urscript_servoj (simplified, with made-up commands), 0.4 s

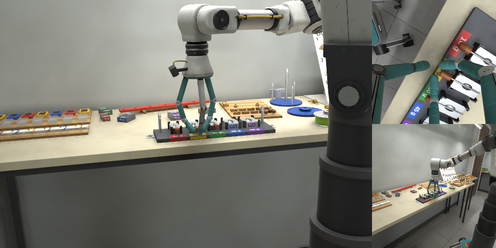R joints 53 45 -77 122 60 -92 115, 452 -138 33, 0 0 -100, 76 -65 0, 18, tips 0 -15 199, 13 8 200, -14 8 200. Torso joints 419. Base. Camera -183 696 342, 61 -75 -27, -78 -63 -3
servoj([0.9194, 0.7789, -1.3456, 2.1306, 1.0437, -1.5995, 1.9994])
rq_move(229)
set_thumb([0.000, -0.015, 0.199])
set_index([0.013, 0.008, 0.200])
set_middle([-0.014, 0.008, 0.200])
set_torso([0.419])
set_base([0.000, 0.000, 0.0000])

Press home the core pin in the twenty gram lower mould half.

rq_move(255)
set_thumb([0.000, -0.005, 0.199])
set_index([0.005, 0.002, 0.199])
set_middle([-0.005, 0.003, 0.199])
set_base([0.000, 0.000, 0.0001])
